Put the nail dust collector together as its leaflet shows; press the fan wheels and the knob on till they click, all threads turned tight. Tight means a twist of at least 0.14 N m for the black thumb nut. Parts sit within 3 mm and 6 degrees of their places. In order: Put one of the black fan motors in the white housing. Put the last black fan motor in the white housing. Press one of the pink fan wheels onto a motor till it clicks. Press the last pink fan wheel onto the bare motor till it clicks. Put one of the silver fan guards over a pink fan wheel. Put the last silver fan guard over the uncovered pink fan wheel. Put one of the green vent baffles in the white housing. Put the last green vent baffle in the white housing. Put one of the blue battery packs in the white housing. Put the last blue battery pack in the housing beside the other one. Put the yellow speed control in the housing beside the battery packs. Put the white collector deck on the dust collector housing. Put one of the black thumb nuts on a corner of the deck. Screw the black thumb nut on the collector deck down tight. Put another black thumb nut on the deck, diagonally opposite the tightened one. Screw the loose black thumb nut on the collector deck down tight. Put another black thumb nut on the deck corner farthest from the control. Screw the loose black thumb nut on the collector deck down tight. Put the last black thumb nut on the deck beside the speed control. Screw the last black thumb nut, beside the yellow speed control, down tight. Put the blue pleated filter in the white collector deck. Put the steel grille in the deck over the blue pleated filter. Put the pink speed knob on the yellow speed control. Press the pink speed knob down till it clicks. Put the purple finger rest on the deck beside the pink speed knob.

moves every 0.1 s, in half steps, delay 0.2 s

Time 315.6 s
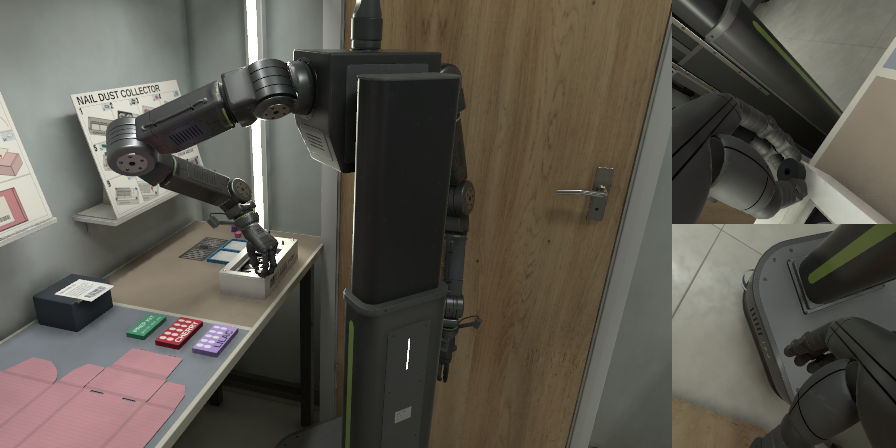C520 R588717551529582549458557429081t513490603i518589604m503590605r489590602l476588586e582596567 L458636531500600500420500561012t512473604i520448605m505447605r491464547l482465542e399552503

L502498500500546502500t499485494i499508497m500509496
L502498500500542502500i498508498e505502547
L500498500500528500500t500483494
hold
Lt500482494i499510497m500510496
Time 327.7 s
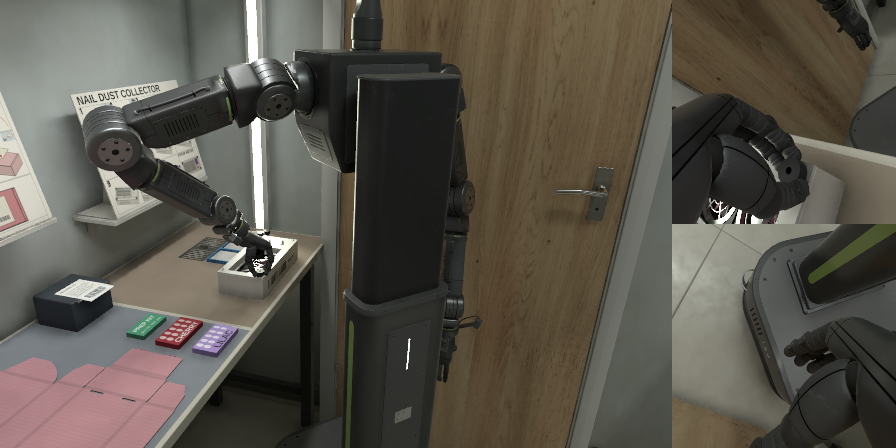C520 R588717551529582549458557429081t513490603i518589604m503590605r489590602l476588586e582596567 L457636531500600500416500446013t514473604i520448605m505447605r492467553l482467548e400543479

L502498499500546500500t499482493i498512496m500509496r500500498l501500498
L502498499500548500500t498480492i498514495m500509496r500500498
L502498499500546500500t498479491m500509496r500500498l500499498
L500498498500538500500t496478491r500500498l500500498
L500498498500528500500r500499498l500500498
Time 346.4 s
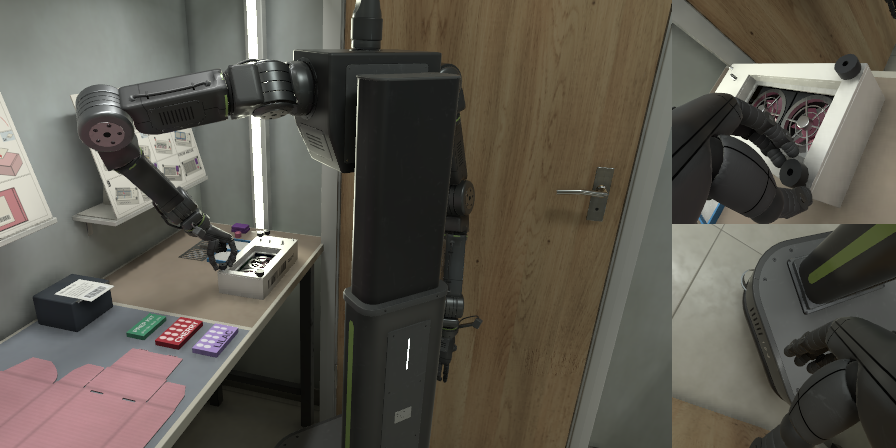C520 R587717551529582549458557429081t513490603i518589604m503590605r489590602l476588586e582596567 L432635538500600500428500431024t513479604i520442606m506442605r492466555l482467550e398534480

hold
L502500500
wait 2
L500500500500502500500t500495500i500506500m500504500
L500502498500504500500
L500502498500506500500i500506500m500504500
L500500498500506500500t500496500i500504500m500504500
L502500500500506500500t500501500i500501499m500504500
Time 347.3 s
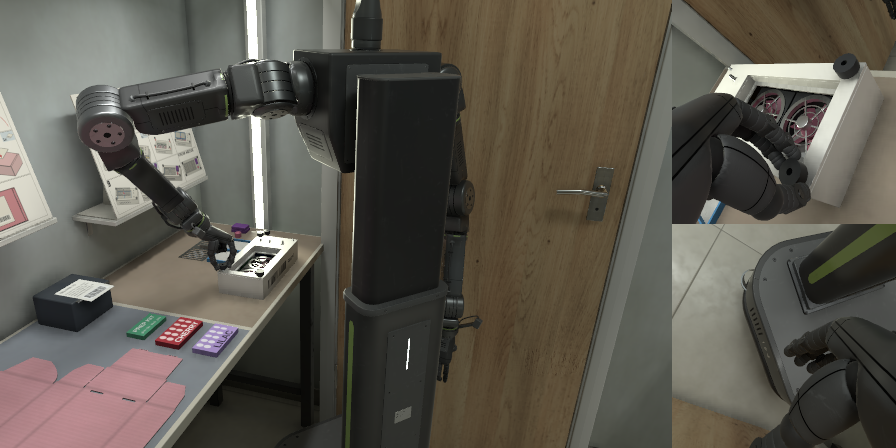C520 R587717551529582549458557429081t513490603i518589604m503590605r489590602l476588586e582596567 L432635538500600500427500432017t513476604i520447606m506446605r492466555l482467550e398534480

L502500500500514502500t500499500i499503499m499500500
L500502500500548502500t500494498i499506498m499502499r500500499
L500500500500588500500t501488496i499508498m500503498r500500497l501500498
L500500500500618500500t501488496i499508498m500504498
L500498500500632500500t500489497i498508498m500505498e486522581
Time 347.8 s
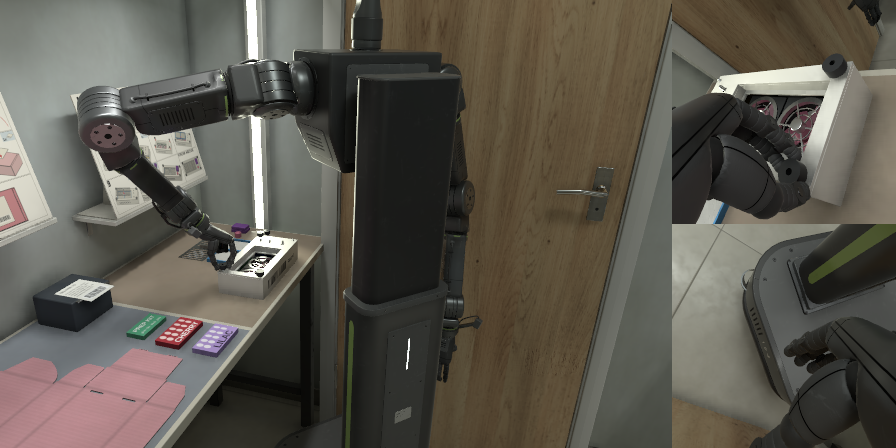C520 R588717551529582549458557429081t513490603i518589604m503590605r489590602l476588586e582596567 L432635538499600500413499451014t513474604i521448606m505447605r492466554l482467549e397535483

L500498500500636500500t500488497r500500498l501500498
L500498502500636500500r500500498
L500498502498636500500r500500498l500500498e496518606
L500498502498636501500
L500498502500636502500i499508497r500500498l500500498
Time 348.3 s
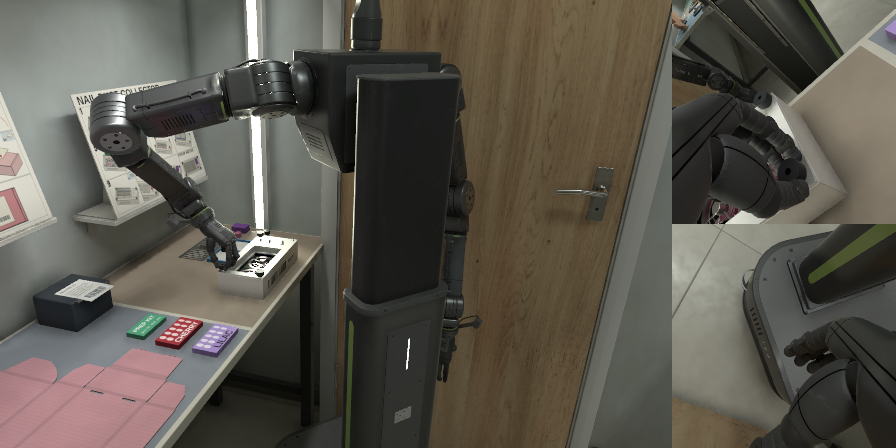C520 R587717551529582549458557429081t513490603i518589604m503590605r489590602l476588586e582596567 L432635538500600501410500543013t513474604i520448606m505448605r492467551l483467546e395540501

L501500502500636502500e511508598
L501500502500636502500e515498605
L502498500500630502500r500499498l500499499e517488603
L501498502500594502500
L500498500500552502500
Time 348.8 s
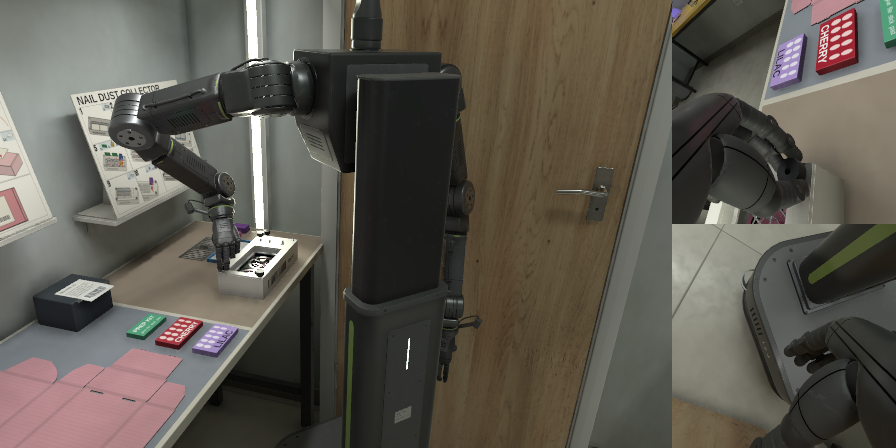C520 R587717551529582549458557429081t513490603i518589604m503590605r489590602l476588586e582596567 L432635538501600501484499599012t513473604i521449605m505448605r492466549l482467544e397541521

hold
hold
hold
L500498500500498500500t500492497i499506498m500504498r500499500l500499499
L500498500500488500500t500497499i499502499m500501499l500499500
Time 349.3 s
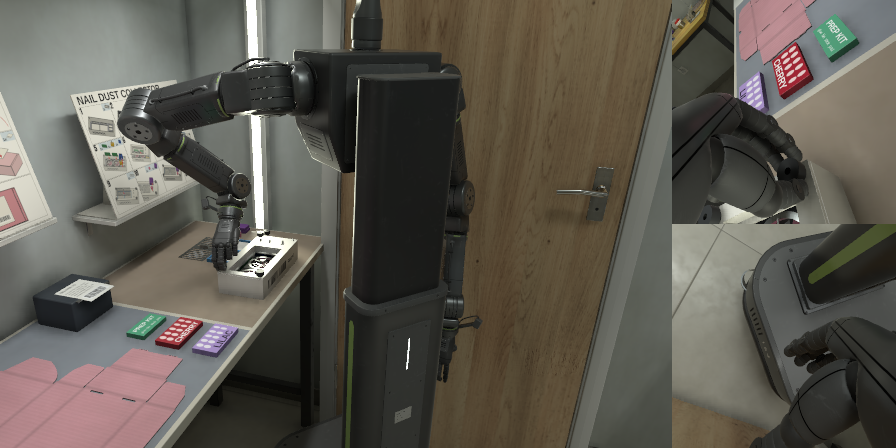C520 R588717551529582549458557429081t513490603i518589604m503590605r489590602l476588586e582596567 L432635538500600500507500600012t513473604i521448605m505447605r492466548l482466544e398540526

L500498500500452500500t500501500i500499500m500499500r500501500l500500501
L500498498500410500500t500501500i500499500m500499500r500501500l500501501
L500500498500380500500t501502500i500499500m500499500l500501500e484496426
L500500498500368500500t501503500i500498500m500498500
L500500498500362500500t501504500i500497500m500497500
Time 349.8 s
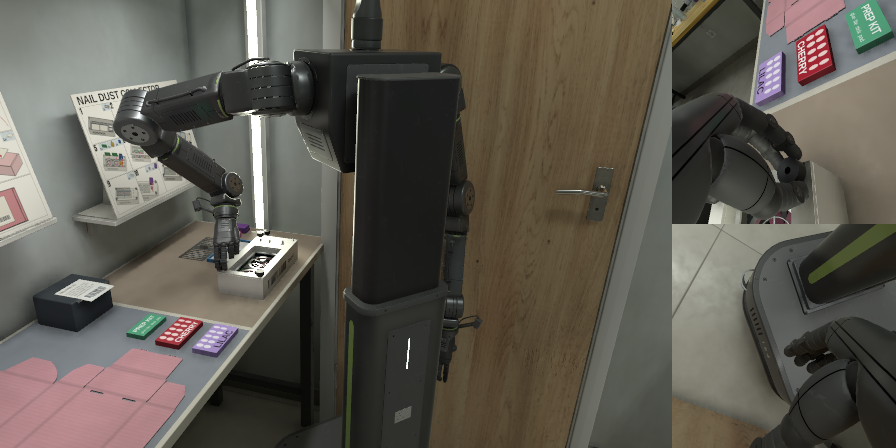C520 R587717551529582549458557429081t513490603i518589604m503590605r489590602l476588586e582596567 L432635538500600500467500594017t512475604i521446606m505445605r492466548l482466544e396540519

L500498498500362500500t500503500
L500498498500360500500i499497500m500499500r500500502l501500503e496484394
L500498498502362500500r500499504
L500498498502360500500i499499500r500500504
L500498498502360500500l500500501
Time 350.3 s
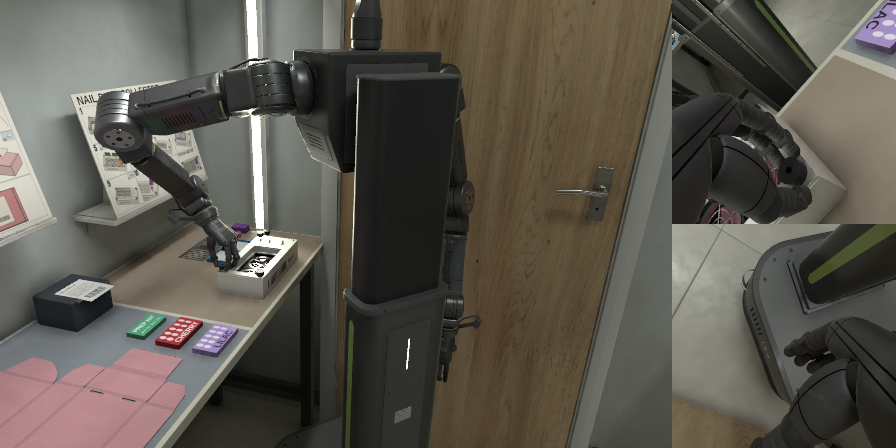C520 R587717551529582549458557429081t513490603i518589604m503590605r489590602l476588586e582596566 L432635538499600499403500524024t513479604i520442606m505443605r492466550l482466546e395538499

L501498496502360499500r499500502l500500501
L501498496502368499500l500500501
L502496499502406499500r500500502l500500501
L502496499502448499500l500500501
Lr500500502l500500501
